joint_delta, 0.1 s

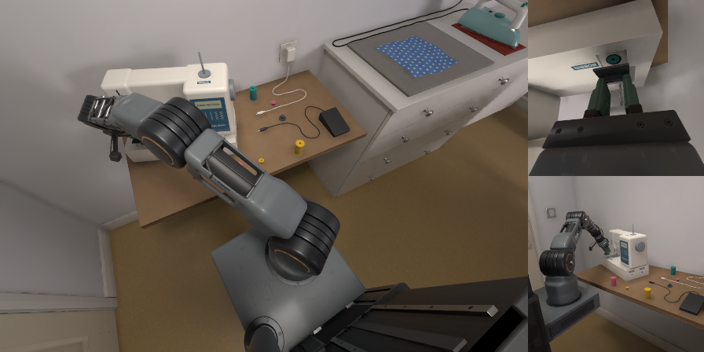R joints -28 55 59 -27 52 68, 664 248 128, 41 -19 -89, 42 91 0, 23. Torso joints 454. Base. Camera -2 132 705, 44 -26 -86, -51 -86 0

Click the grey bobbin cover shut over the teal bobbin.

R501500503497495504477 B500500500
